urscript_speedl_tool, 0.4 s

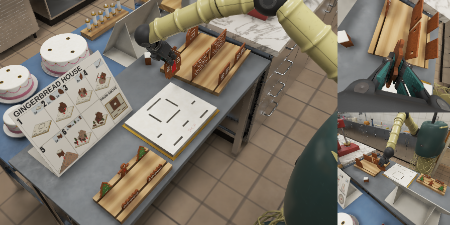R -5 933 1119, 41 82 39, 81 -13 -57, 7. Camera 1082, -1 76 65, 100 1 0

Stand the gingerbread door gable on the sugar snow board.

speedl(in_tool([-0.204, 0.129, -0.118, -0.44, -0.08, -0.16]), a=5)
rq_move(237)
